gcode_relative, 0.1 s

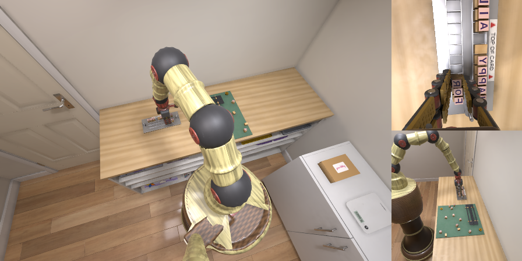R 635 -75 46, 7 -3 -100, 93 -37 8, 21. Base. Camera 32 150 1015, 38 -30 -88, -62 -79 0

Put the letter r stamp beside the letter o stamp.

G91 G1 X0.5 Y0.2 Z-0.9 A0.3 B0.9 C0.0 S16.6
